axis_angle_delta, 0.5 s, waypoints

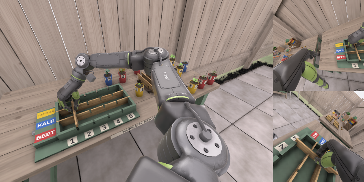R 519 -260 880, -3 7 -100, 36 93 5, 1, tips 16 40 124, 21 56 125, 5 54 125, -10 40 66, -22 39 60. L 427 -30 1124, 0 0 -100, -100 0 0, 96, tips 15 12 123, 21 -106 124, 4 -106 125, -13 -107 122, -28 -104 102. Base. Head -59 38. Camera 68 -76 1288, 41 -67 -61, -85 -52 0

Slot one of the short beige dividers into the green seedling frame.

right position: -0.1 -0.1 -0.2; rotation: 0.25 -0.96 -0.15 0.1; gripper: 0.0; thumb: -0.1 1.6 -0.6; index: 0.0 -0.7 -0.3; middle: -0.1 -0.8 -0.4; ring: 0.0 0.0 0.0; little: 0.1 0.0 0.0
left position: -0.1 0.0 0.0
base: 0.0 0.0 0.0
